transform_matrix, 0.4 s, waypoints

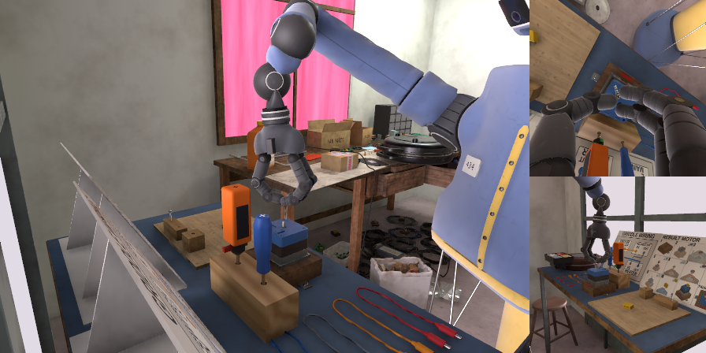R 594 -35 151, -11 3 -99, -87 47 11, 0, tips 0 -13 158, 15 11 160, -15 7 159. Base. Camera 686 665 401, -6 -96 -26, -100 7 0
matrix: -0.471 -0.875 -0.111 0.594 -0.881 0.472 0.027 -0.035 0.029 0.110 -0.993 0.151; gripper: 0.000; thumb: 0.000 -0.013 0.158; index: 0.015 0.011 0.160; middle: -0.015 0.007 0.159
base: 0.000 0.000 0.000

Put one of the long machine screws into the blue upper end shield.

matrix: -0.472 -0.875 -0.111 0.594 -0.881 0.472 0.027 -0.035 0.029 0.110 -0.993 0.130; thumb: 0.000 -0.012 0.158; index: 0.015 0.009 0.159
